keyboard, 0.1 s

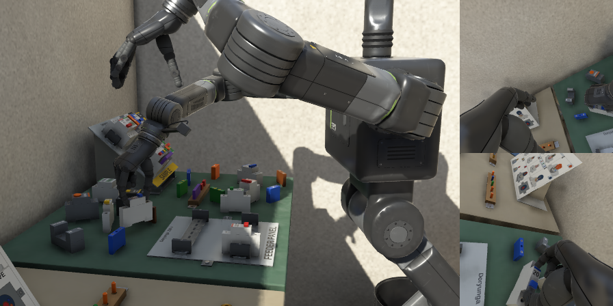R -227 359 1034, 0 100 0, -71 0 -71, 25, tips 15 18 124, 15 73 125, 6 44 71, -9 40 63, -21 39 57. L -160 70 898, 0 100 0, 100 0 5, 96, tips 15 12 123, 21 -106 124, 4 -106 125, -13 -107 122, -28 -104 102. Base. Camera 458, 0 23 97, 100 -1 0

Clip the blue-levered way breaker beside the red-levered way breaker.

R> d20 r11 s7 e4 x15 middle 0 0 -1 little 0 1 -1
